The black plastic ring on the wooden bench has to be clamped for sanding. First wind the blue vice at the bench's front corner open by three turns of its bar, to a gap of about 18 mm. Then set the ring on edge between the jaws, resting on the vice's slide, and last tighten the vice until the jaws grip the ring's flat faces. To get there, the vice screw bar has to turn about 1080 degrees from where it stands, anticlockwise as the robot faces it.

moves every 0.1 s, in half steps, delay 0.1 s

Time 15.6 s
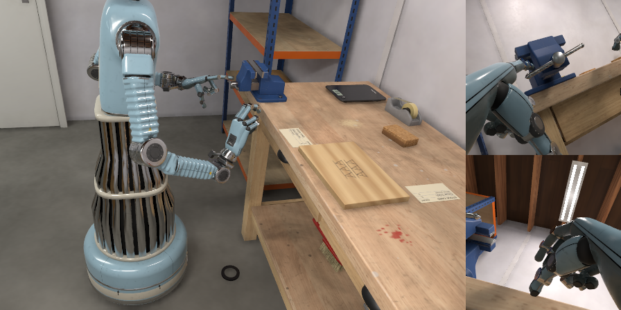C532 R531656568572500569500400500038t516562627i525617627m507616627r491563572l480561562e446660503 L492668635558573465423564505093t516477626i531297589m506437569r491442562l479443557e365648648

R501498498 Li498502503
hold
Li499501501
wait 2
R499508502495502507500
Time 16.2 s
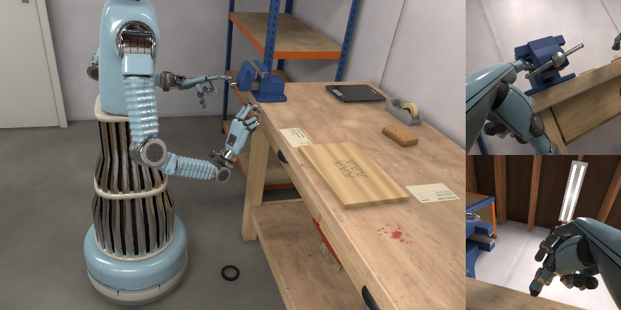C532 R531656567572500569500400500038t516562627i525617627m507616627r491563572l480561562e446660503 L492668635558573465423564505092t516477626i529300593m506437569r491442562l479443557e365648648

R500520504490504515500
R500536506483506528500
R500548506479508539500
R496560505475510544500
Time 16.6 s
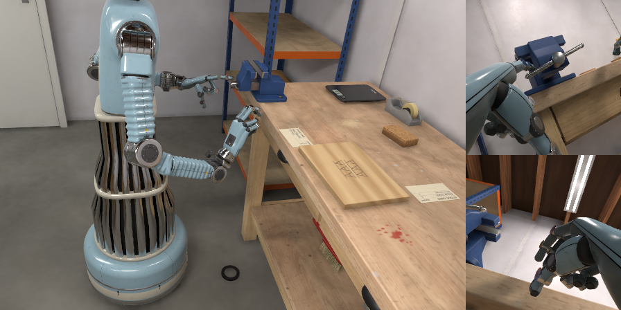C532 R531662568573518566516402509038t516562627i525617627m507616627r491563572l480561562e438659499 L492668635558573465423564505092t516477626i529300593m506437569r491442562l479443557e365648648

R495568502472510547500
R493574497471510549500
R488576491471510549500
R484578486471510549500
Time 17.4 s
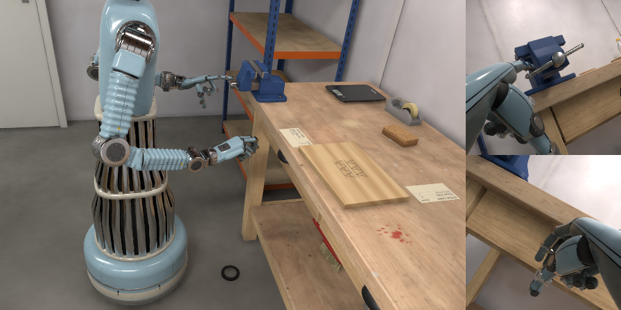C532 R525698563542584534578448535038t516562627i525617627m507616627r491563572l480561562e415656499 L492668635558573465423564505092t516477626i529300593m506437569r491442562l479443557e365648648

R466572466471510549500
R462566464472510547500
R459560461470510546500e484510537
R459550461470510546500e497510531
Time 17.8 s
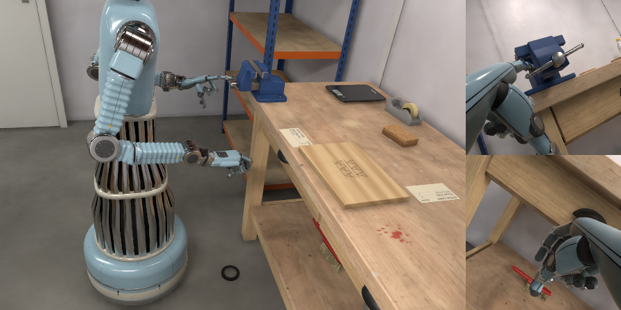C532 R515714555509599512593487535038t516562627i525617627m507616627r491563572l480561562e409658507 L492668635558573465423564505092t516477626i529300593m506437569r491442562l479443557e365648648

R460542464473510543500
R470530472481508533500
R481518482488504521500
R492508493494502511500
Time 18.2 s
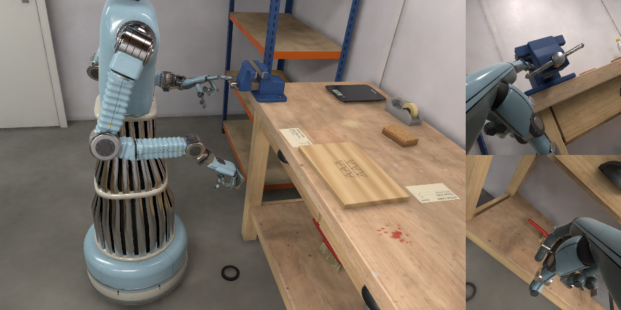C532 R506723547481598496594519529038t516562627i525617627m507616627r491563572l480561562e411660511 L492668635558573465423564505092t516477626i529300592m506437569r491442562l479443557e365648648

hold
hold
hold
L489494500
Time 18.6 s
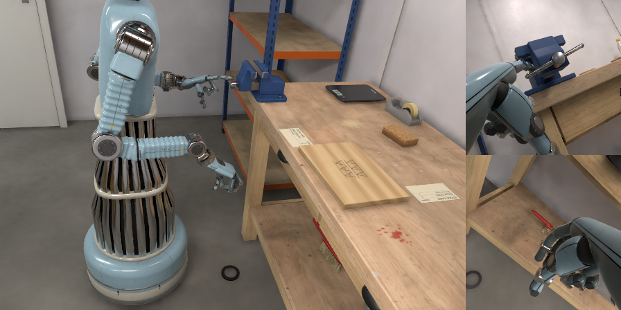C532 R506723546478597494593522528038t516562627i525617627m507616627r491563572l480561562e411660511 L492668635558573465423564505092t516477626i529300593m506437569r491442562l479443557e365648648

L474492501
L451492505
L434496510e451472454
L438498511e459476455
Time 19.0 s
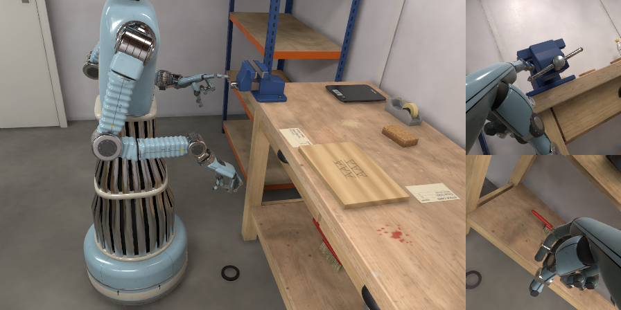C532 R506723546478597494593522528038t516562627i525617627m507616627r491563572l480561562e411660511 L484666636558574465423563505092t516477626i529300592m506437569r491442562l479443557e357643642

L454500508e471482468
L477500504
L493500502
hold
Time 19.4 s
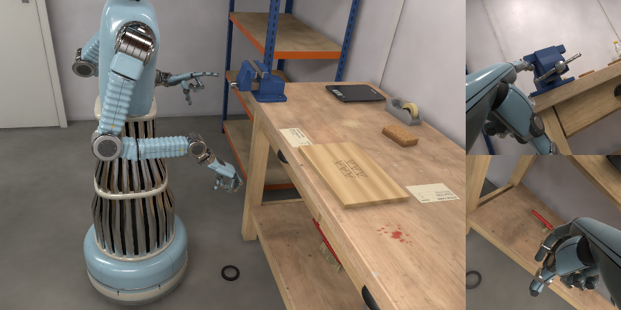C532 R506723546479597494593522528038t516562627i525617627m507616627r491563572l480561562e411660511 L476666638558573465423564505092t516477626i529300592m506437569r491442562l479443557e353640638

hold
R498504499 L500504500
R498512499e501508498 L500512500e497502518
R498524499e502520494 L500524500e498506529
R500536500e504532495 L500536500e498516527
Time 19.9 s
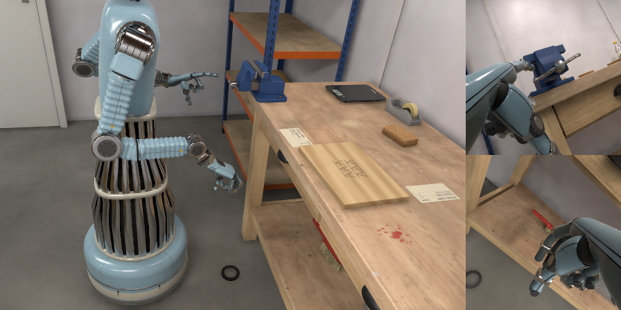C532 R505725546478597494593522528038t516562627i525617627m507616627r491563572l480561562e411662511 L476668638558573465423564505092t516477626i529300592m506437569r491442562l479443557e353641641

R500544500e504538495 L500546500499500502500e501524520
R500554500499500502500e506540496 L500554500e504530517
R500552500e505538498 L500552500e506530513
R498544499e501536498 L500544500e505530508
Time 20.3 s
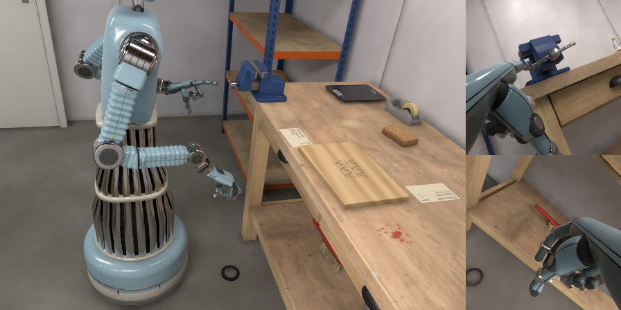C532 R505736546478597494593523528038t516562627i525617627m507616627r491563572l480561562e412670510 L476679638557574465422563505092t516477626i529300592m506437569r491442562l479443557e353647645

R498540499e499536497 L500540500e504528508
R500540500e501536498 L500540500e504528508
R500538500e501534498 L500538500e504528508
R500538500e501534496 L500538500e504528506
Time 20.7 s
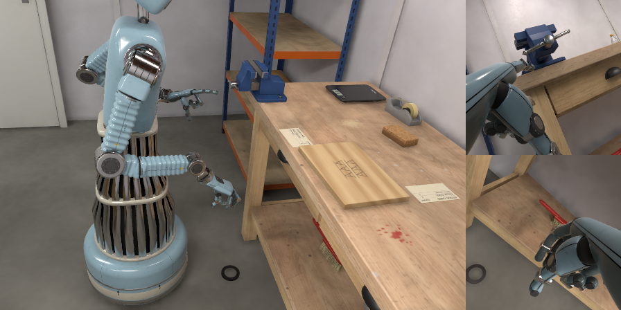C532 R505745546478597494593523528038t516562627i525617627m507616627r491563572l480561562e412678510 L476688638558574465422563505092t516477626i529300592m506437569r491442562l479443557e354653646

R498540499e501534496 L500540500e504528506
R500540500e501534498 L500540500e504528506
R500538500e501534498 L500538500e504526506
R500538500e503534499 L500538500e504526506
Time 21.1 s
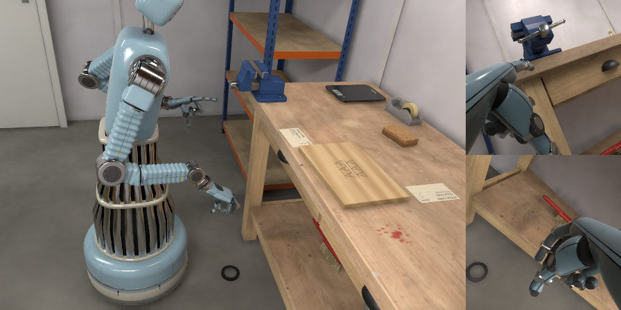C532 R505754546478597494593523528038t516562627i525617627m507616627r491563572l480561562e413686509 L476697638557574465422563505092t516477626i529300592m506437569r491442562l479443557e355659647

R500538500e501534498 L501538498e504526506
R502540501e503534499 L501540498e506526507
R502538501e503532499 L500538500e507524509
R502530501501500498500e501530498 L500530500e505520510
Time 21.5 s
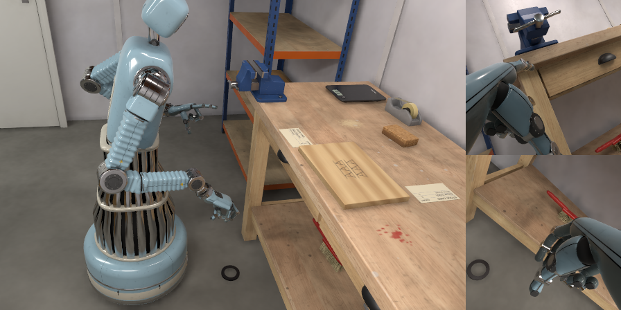C532 R505763546478597494593523528038t516562627i525617627m507616627r491563572l480561562e413693509 L476706638557574465422563505092t516477626i529300592m506437569r491442562l479443557e357665649

R502516501e500526496 L500518500501500498500e502512511
L500506500e501504509
Le500498506
hold
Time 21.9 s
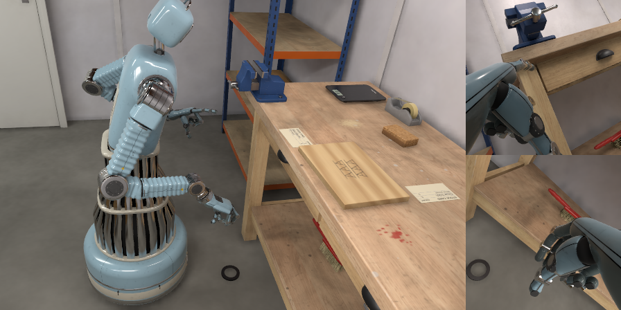C532 R506765546478597494593522528038t516562627i525617627m507616627r491563572l480561562e413696508 L476709638558573465423564505092t516477626i529300592m506437569r491442562l479443557e357666651

hold
hold
R500502500
R500510500e501506498 L500508500e502502505
R498522499e501514498 L500520500e505508510
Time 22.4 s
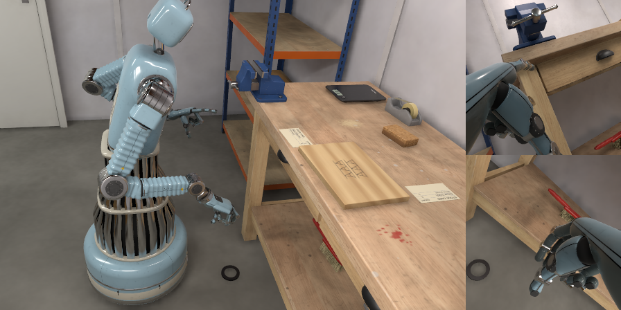C532 R506766546478597494593522528038t516562627i525617627m507616627r491563572l480561562e413697508 L476709638558573465423564505092t516477626i529300592m506437569r491442562l479443557e357666652

R496534499e501524498 L500534500499500502500e507518509
R496542499499500502500e503532499 L500544500e508524507
R498550499e504536501 L500552500e512530507
R500552500e506536502 L500552500e513532505
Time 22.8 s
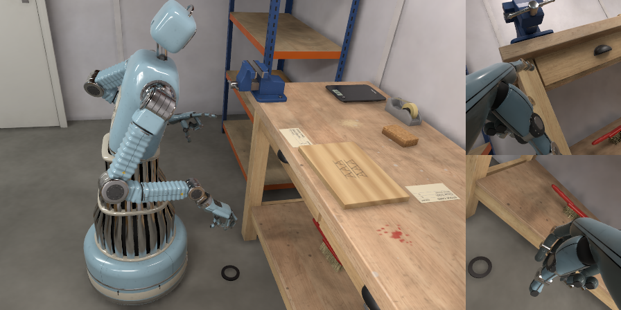C532 R505774546477597494593524528038t516562627i525617627m507616627r491563572l480561562e414703508 L476717638557574465422563505092t516477626i529300592m506437569r491442562l479443557e359672654

R500546500e504534501 L500546500e509528504
R498542499e502532501 L500540500e509526504
R500544500e504532501 L500544500e510528502
R500542500e504532501 L500542500e510526502
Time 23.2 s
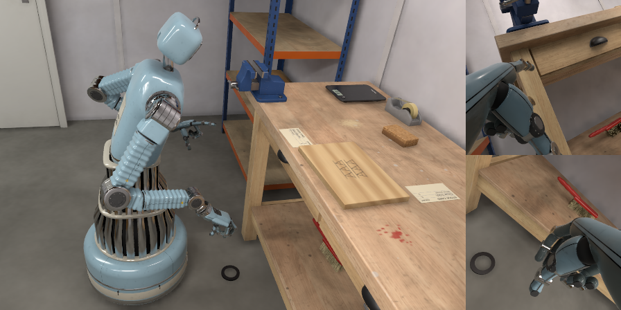C532 R505785546477597493593524528038t516562627i525617627m507616627r491563572l480561562e415711508 L476728638557574465422563505092t516477626i529300592m506437569r491442562l479443557e361678654

R500540500e502532501 L500540500e510526502
R500540500e502532501 L500540500e510526502
R500542500e504532501 L500542500e510528502
R500540500e504532501 L500540500e510526502
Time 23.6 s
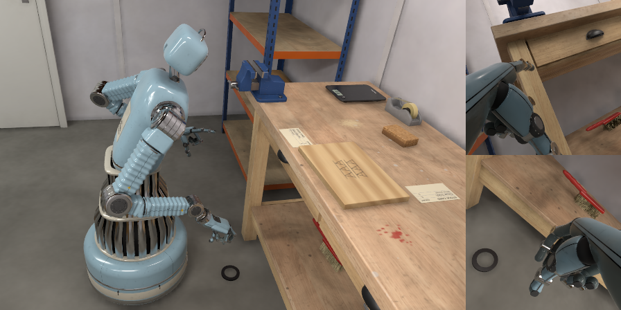C532 R505794546477597494593523528038t516562627i525617627m507616627r491563572l480561562e415718508 L476737638557574465422563505092t516477626i529300592m506437569r491442562l479443557e364684655

R500542500e503532503 L501544498e512528502
R500540500e503532503 L501540498e512526502
R502540501e504532501 L500542500e511526504
R502538501e504532501 L500538500e513524505
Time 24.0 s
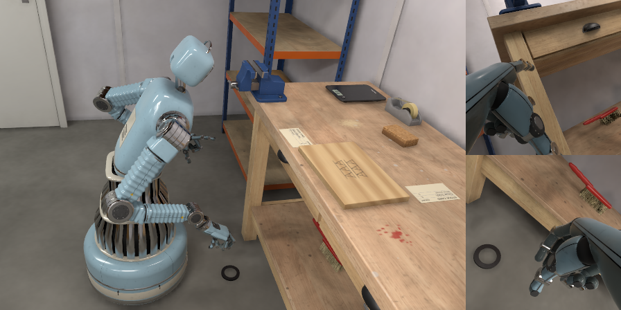C532 R505803546477597494593523528038t516562627i525617627m507616627r491563572l480561562e416725509 L476746638558574465422563505092t516477626i529300592m506437569r491442562l479443557e367690655

R502530501e502528501 L500530500e511520504
R504518501501500498500e500518500 L500518500501500498500e509512505
R504506501 L500506500e504504506
hold
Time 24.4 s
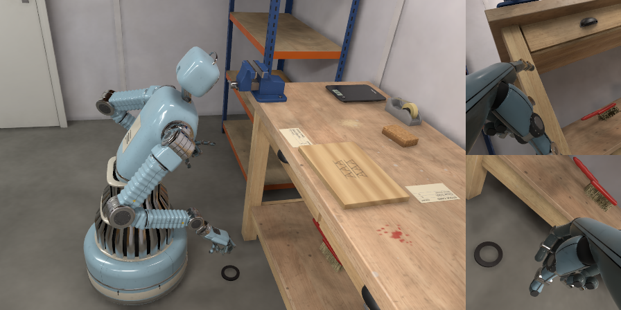C532 R506808546478597494593523528038t516562627i525617627m507616627r491563572l480561562e416729509 L476752638558573465423563505092t516477626i529300592m506437569r491442562l479443557e368693656

hold
R498502499
hold
R499504502
R502514507501498498500
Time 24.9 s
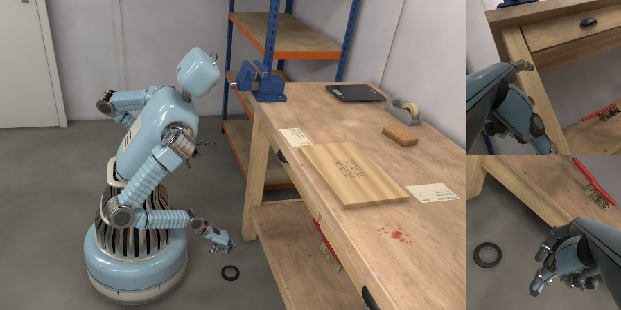C532 R506808546478597494593523528038t516562627i525617627m507616627r491563572l480561562e416729509 L476752638558573465423564505092t516477626i529300592m506437569r491442562l479443557e368693656

R505530515501494496500
R507554526502490494500
R512574537503488493500
R514584542504486491500
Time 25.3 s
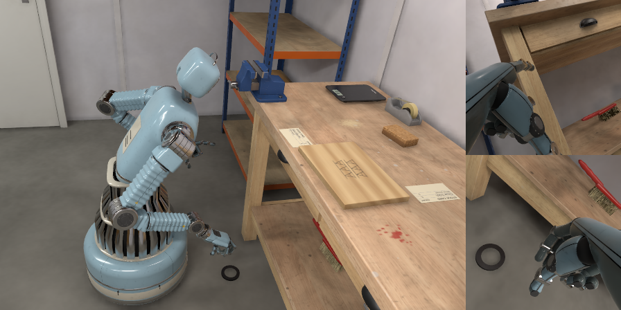C532 R508820552483598494592518535038t516562627i525617627m507616627r491563572l480561562e421734511 L476752638558573465423563505092t516477626i529300592m506437569r491442562l479443557e368693656

R515588544504486491500
R515590544504486491500
R515588544504486491500
R512586541503486493500
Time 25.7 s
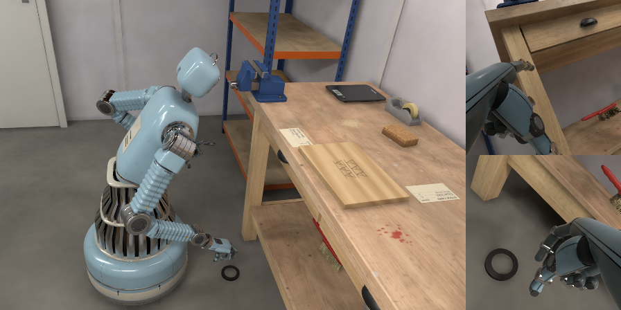C532 R511837560489599495589512544038t516562627i525617627m507616627r491563572l480561562e433743516 L476752638558574465423563505092t516477626i529300592m506437569r491442562l479443557e368693656

R512582537503488493500
R510574529502492494500
R507564522501496498500
R503556514
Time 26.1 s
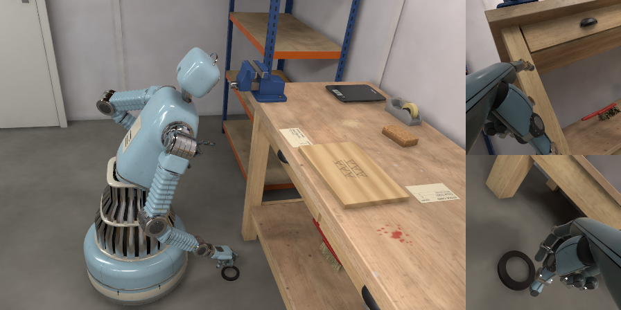C532 R514854568495600496586507551038t516562627i525617627m507616627r491563572l480561562e446750524 L476752638558574465423563505092t516477626i529300592m506437569r491442562l479443557e368693656

R503550510
R502536507
R500522504
hold
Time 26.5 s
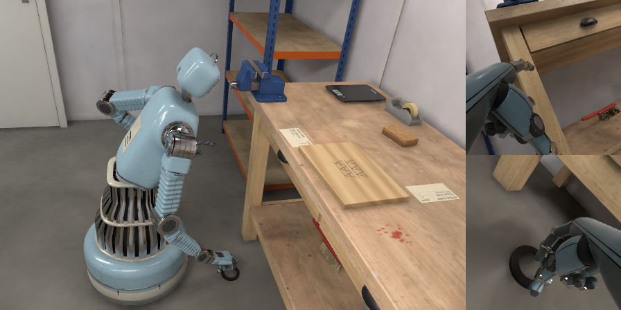C532 R514864570495600496586507551038t516562627i525617627m507616627r491563572l480561562e453753530 L476752638558573465423563505092t516477626i529300592m506437569r491442562l479443557e368693656

R500502500
hold
hold
R502504501
R502512501
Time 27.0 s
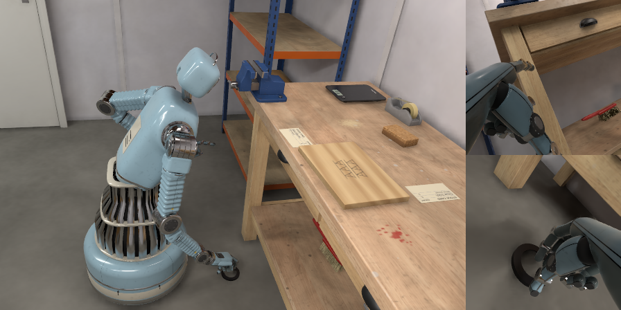C532 R514865570494600496586507551038t516562627i525617627m507616627r491563572l480561562e454753531 L476752638558573465423564505092t516477626i529300592m506437569r491442562l479443557e368693656

R501522503
R502528501
R502524501
R502520501
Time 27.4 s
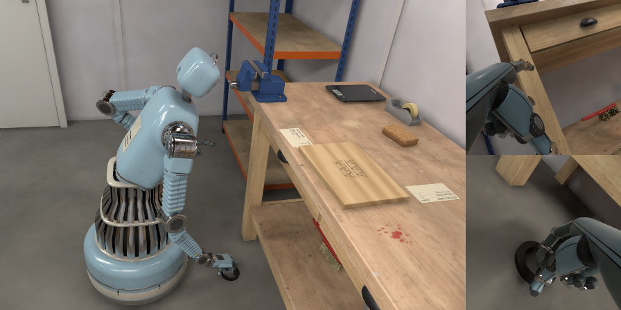C532 R515870570495600496586507551038t516562627i525617627m507616627r491563572l480561562e461754535 L476752638558573465423563505092t516477626i529300592m506437569r491442562l479443557e368693656

R500516500
R500512500e539500521
R500508500e533498519
R500506500e521500512
